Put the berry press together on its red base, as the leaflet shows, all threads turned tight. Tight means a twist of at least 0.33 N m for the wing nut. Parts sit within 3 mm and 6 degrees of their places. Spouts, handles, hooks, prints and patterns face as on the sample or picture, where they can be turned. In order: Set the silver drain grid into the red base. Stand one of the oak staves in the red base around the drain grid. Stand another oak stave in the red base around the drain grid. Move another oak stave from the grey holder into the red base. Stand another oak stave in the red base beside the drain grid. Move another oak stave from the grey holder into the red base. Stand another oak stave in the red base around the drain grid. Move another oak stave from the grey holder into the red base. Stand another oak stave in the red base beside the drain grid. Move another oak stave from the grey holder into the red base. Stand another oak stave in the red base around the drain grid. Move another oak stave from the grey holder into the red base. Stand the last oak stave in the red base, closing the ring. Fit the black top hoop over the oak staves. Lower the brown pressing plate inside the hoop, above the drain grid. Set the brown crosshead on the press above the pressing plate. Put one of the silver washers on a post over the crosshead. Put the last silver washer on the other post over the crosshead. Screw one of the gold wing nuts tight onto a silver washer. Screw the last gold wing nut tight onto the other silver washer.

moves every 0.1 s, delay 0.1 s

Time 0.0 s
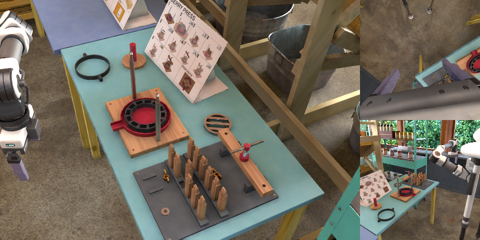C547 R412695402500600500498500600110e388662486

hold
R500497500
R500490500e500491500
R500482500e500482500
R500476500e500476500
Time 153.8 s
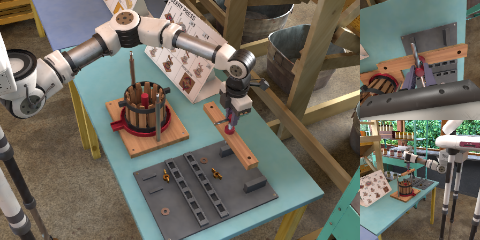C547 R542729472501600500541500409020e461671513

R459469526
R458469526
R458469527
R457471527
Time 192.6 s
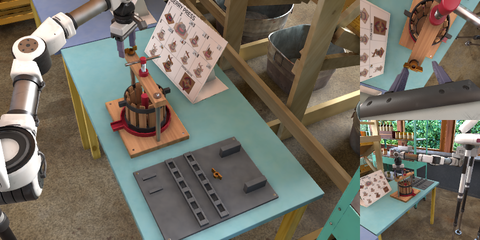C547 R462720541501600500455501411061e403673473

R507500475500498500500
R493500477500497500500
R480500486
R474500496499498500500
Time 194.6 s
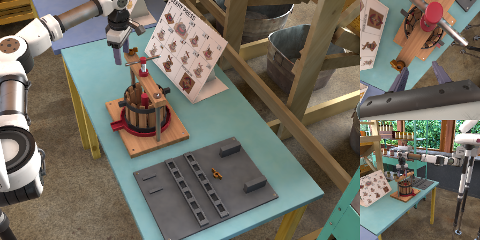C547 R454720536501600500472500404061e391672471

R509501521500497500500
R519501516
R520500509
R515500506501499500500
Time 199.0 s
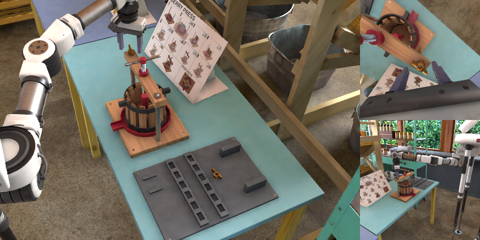C547 R462721546501600500401501513059e408675474

R500500500500445500500
R500500500499445500500
R500500500499445500500
R500500500500445500500
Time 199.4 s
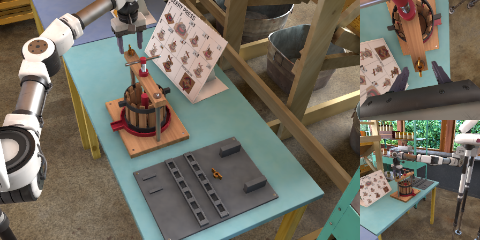C547 R462721546501600500420501440059e409674474

R500500500500445500500
R500500500500445500500
R500500500500446500500
R501500500500446500500
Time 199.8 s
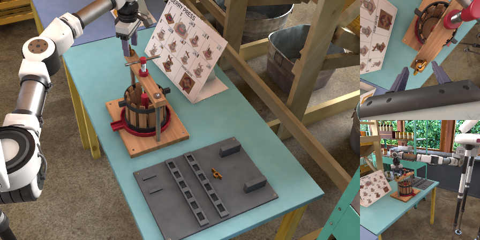C547 R462721546501600500486500401059e408673474

R500500500500445500500
R500500500500445500500
R499500500500445500500
R500499500500448500500
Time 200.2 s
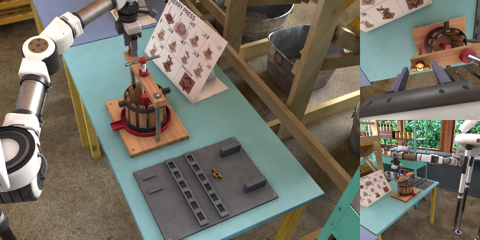C547 R463721546501600500559500419059e408673473

R500500500500453500500
R500500500500466500500
R500500500500483500500
R500500500
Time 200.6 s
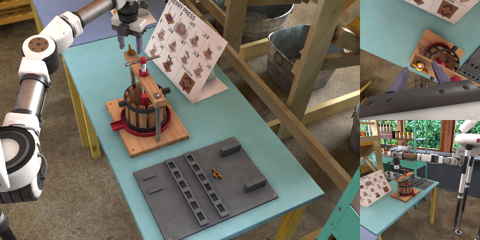C547 R462721546501600500594499465059e408672473

hold
R500500500500501500472
R500500500
hold
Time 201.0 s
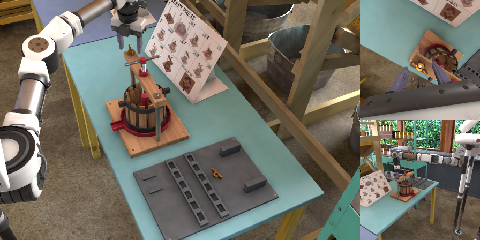C547 R462721546501600501594499466058e408672473

hold
hold
hold
R500500500500507500500
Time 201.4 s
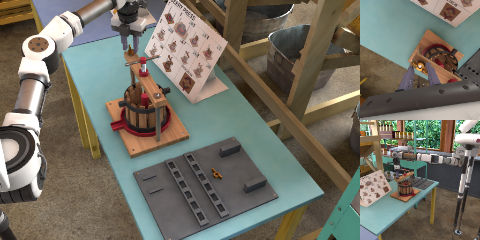C547 R462721546501600501594499466031e408672473

R500500500500520500500
R500500500500533500500
R500500500500541500500
R500500500500542500500
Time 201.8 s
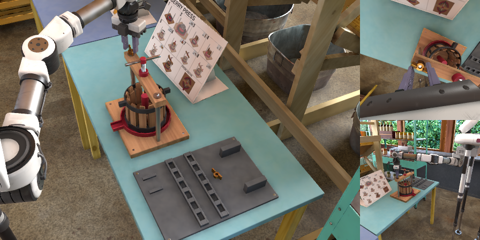C547 R462721546501600501578500437031e408672473

R500500500500539500500
R500500500500529500500
R500500500500515500500
hold
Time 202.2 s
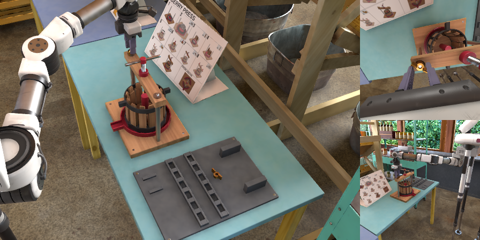C547 R462721546501600500540500408031e408673473

hold
R500500500500510500500
R500500500500522500500
R500500500500530500500
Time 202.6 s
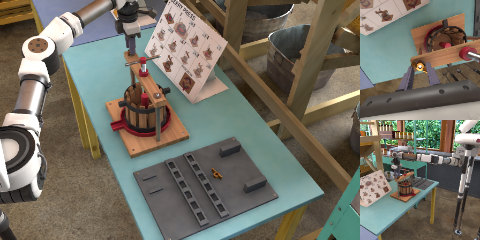C547 R463721546501600500530500405031e408673473

R500500500500533500500
R500500500500532500500
R500500500500528500500
R500500500500517500500
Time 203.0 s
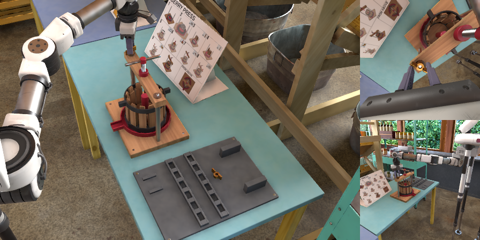C547 R463721546501600500485500401031e408674474

hold
hold
hold
R500500500500511500500
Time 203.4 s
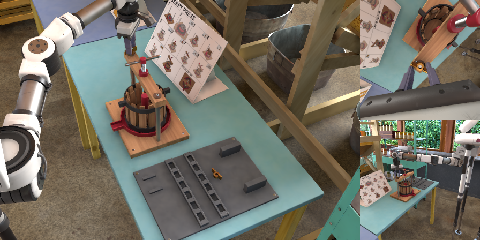C547 R463721546501600500476500403031e408674474

R500500500500522500500
R500500500500530500500
R500500500500533500500
R500500500500532500500
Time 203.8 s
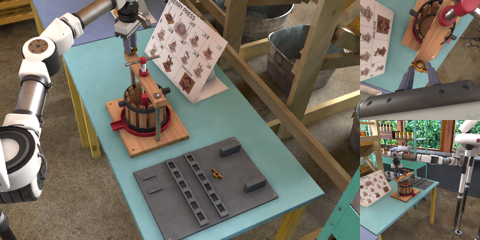C547 R463721546501600500446501416031e408674474

R500500500500528500500
R500500500500517500500
hold
hold
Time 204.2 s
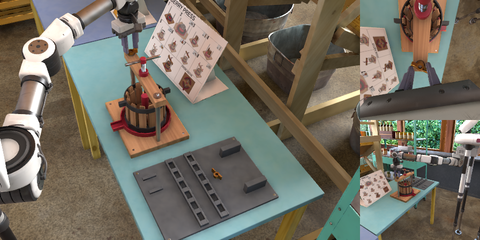C547 R463721546501600500422501437031e409674474

R500500500500511500500
R500500500500522500500
R500500500500530500500
R500500500500533500500
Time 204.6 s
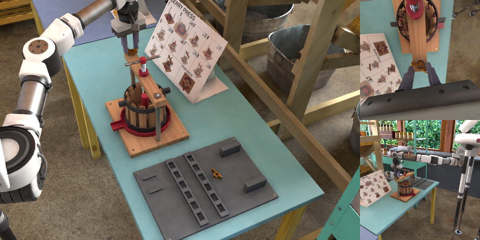C547 R463721546501600500411501454031e409675474

R500500500500532500500
R500500500500528500500
R500500500500517500500
R500500500500507500500
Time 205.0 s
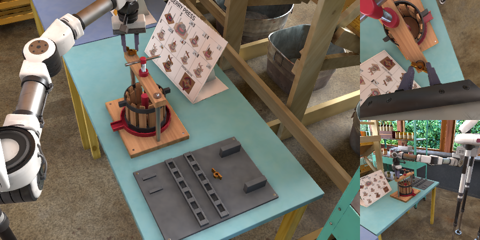C547 R462721546501600499400501494032e409675474

hold
hold
R500500500500509500500
R500500500500518500500
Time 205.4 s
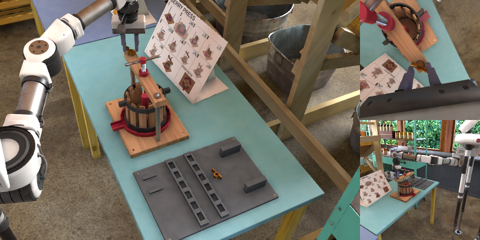C547 R462721546501600499400501496032e409675474

R500500500500522500500
R500500500501521500500
R500500500501514500500
R500500500500507500500
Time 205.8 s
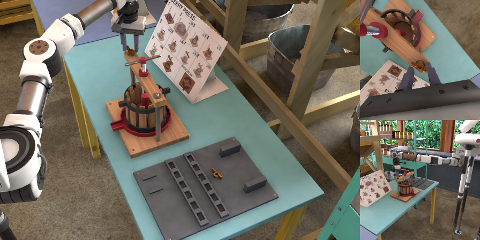C547 R462721546501600500402501522033e408675474

hold
hold
R500500500500503500512
hold
hold
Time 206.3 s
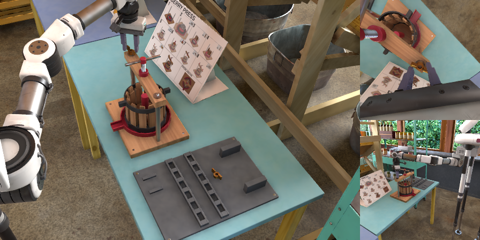C547 R462721546501600500403501522033e409675474

hold
hold
hold
R500499500
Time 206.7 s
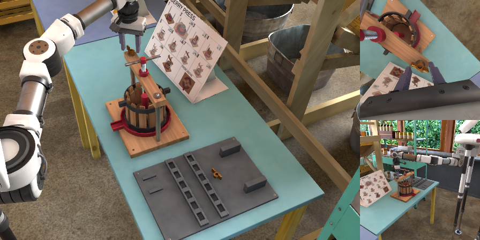C547 R462721546501600500403501525045e409675474

R500490500
R501479499500501500515
R503466496
R507459491500502500500
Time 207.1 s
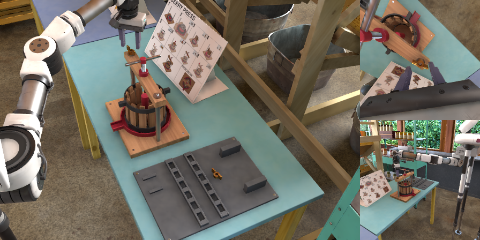C547 R463713545501600500403501526045e411671473

R516459481500504500500
R525465472500506500500
R531477464500507500500
R535488460500508500500
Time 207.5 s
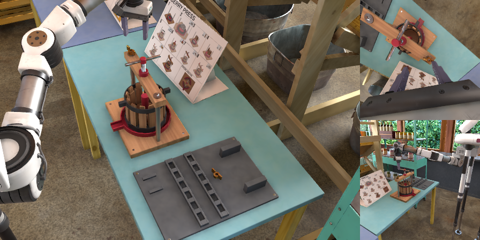C547 R472699535501600500406501533060e411664471

R536499459500508500500
R537505459499508500500
R536512459499508500500
R535518460499508500500
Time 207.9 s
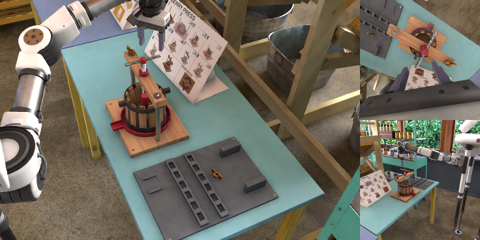C547 R486700517500600500410500544060e411663471

R533525462499508500500
R532529464500507500500
R531531465500507499500
R531531465500507499500
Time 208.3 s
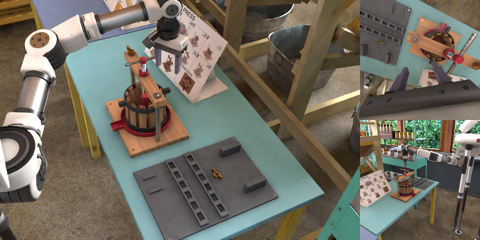C547 R499711501500600500415500553060e414668472

R530532465499507500500
R530532466499507500500
R530533466500507500500
R531532466500507500500
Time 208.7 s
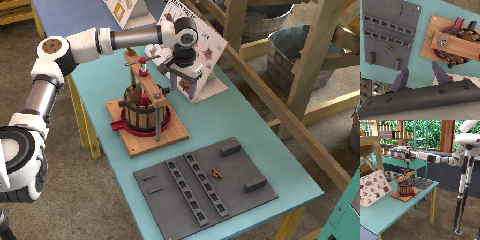C547 R511725486500600499421501561060e421674473

R531532465500507500500
R531531465500507500500
R530532465500507499500
R530532466500507499500
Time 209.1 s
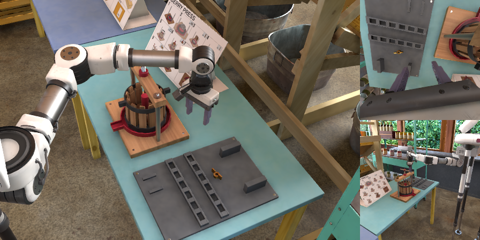C547 R523738472500600499428500569060e432680472

R529534467500507500500
R529535468500507500500
R525540472500506500500
R520544477500505499500
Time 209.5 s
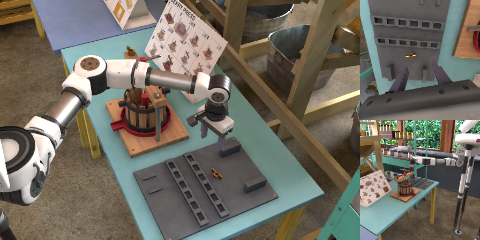C547 R534753458500600499434500576060e444688468

R513548484500503500500
R509547490500502500500
R505538495
R501526498500501499500
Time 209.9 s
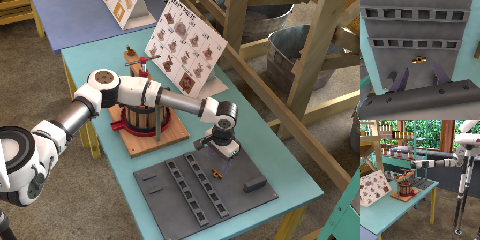C547 R538771453500600499437500578060e450697466

R499513500
hold
hold
hold
R500505500500501500500
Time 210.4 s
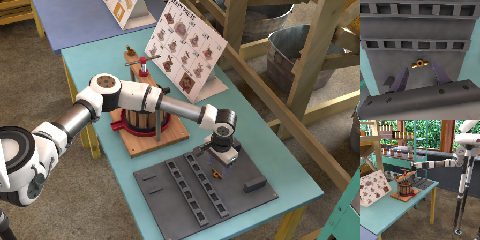C547 R538775453500600499437501578060e450699466

R500511500500502500500
R500514500
R500512500
R500507500
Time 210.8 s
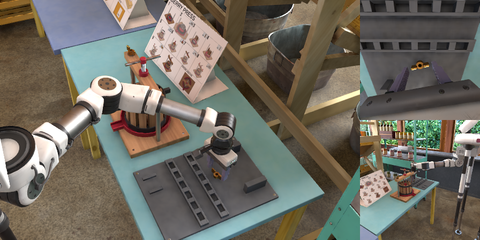C547 R538779453500600499439501579060e450701465

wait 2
R500500500500500500460
R500500500500500500460
R500500500500500500460
hold
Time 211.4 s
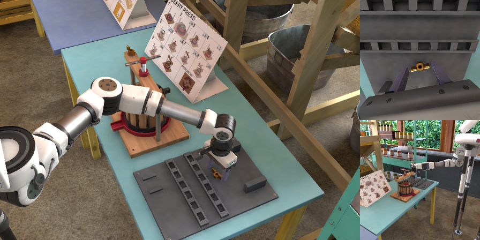C547 R538780453500600499439501579050e450702465

R500500500500500500460
R500500500500500500490
R500500500500500500490
R500500500500500500490
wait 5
R500488500
R500475500500498500500
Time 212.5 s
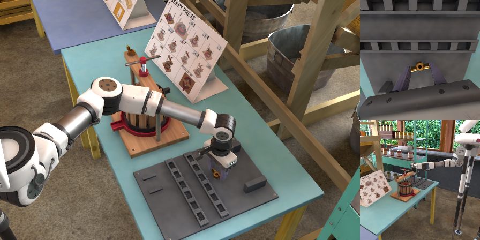C547 R538779453500600499439501579047e450701465

R498459502500493500500
R494451504500488500500
R491451507500484500500
R487456508499482501500e485482506
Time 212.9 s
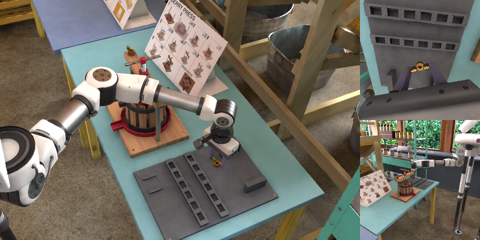C547 R536760455501600500428501569047e447691468

R485464509499480501500e483486506
R485470511500480500500e485484505
R485476511500480500500e483486505
R484478511500480500500e485487504
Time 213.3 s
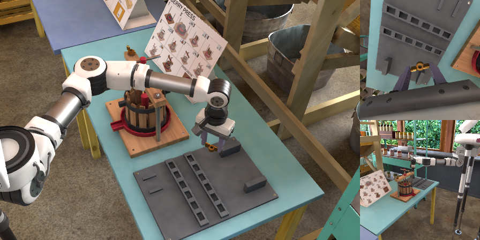C547 R530747459500600499411501546047e440685470

R484481511500480500500e483488504
R483484511500480501500
R484484512499480500500
R484485512500480500500
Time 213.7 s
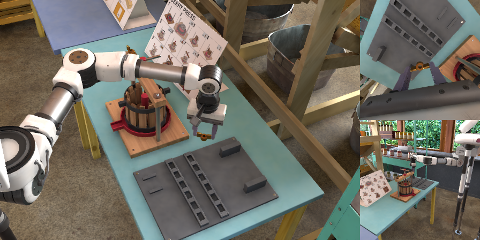C547 R524740464500600499402501518047e433681472

R484486512500480500500
R483487511500480500500
R483486511500480500500
R483486511500480500500
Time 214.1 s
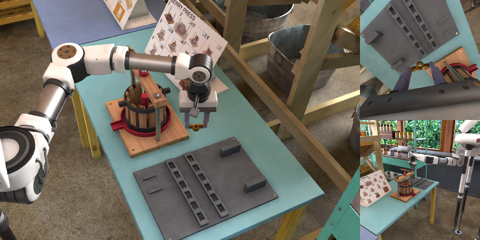C547 R517734469501600499401501489047e426677473

R484486512500480501500
R484486512500480501500
R484486512500480500500
R483486511500480500500
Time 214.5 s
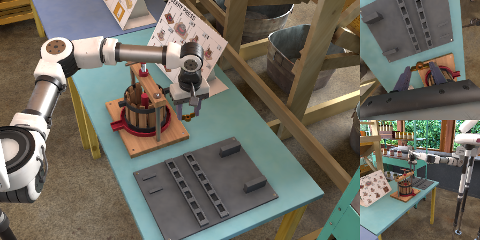C547 R510728474501600499408500461047e419673473

R483486511500481500500
R483486511500480500500
R484487512500480500500
R484486512500480500500
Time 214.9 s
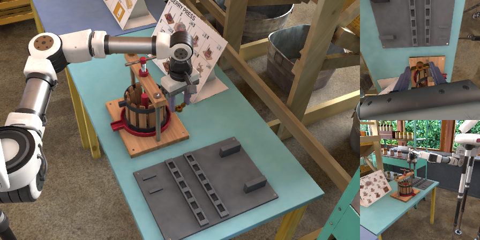C547 R503723479501600499423500437047e413669473

R483486512500480500500
R483486511500480500500
R483486511500480500500
R484486512500480500500
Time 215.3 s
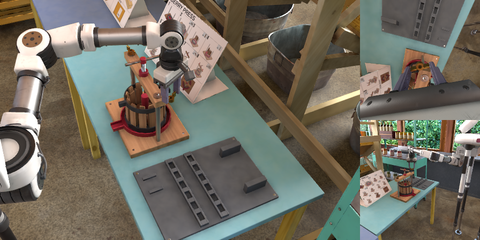C547 R497717484501600500444500417047e406665471

R483486512500480500500
R484487511500480500500
R484491511500481500500
R485498510500483500500
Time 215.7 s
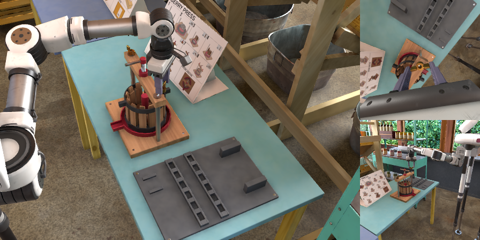C547 R490712489501600500470500405047e401661470

R490509507500488500500
R496516503500494500500
R499513500
R500506500
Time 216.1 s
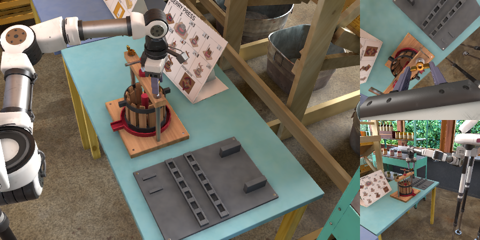C547 R488716490501600500481500402047e399663470

R500501500500500500500
hold
hold
R500503500500501501500
R500506500
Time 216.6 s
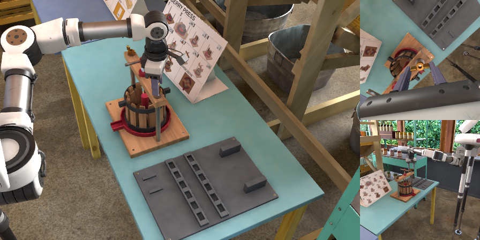C547 R488717490501600500480500402047e399663470

R500507500
R500506500500503500500
R500503500500517500500
R500501500500533500500
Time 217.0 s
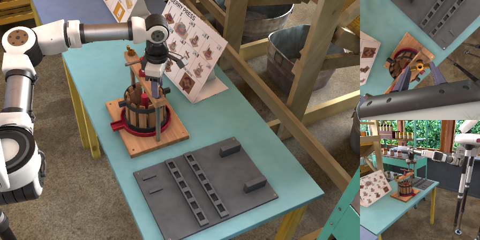C547 R487719490500600500471500404047e399664471

R500501500499546500500
R500501500499553500500
R500501500500556500500
R500501500499555500500
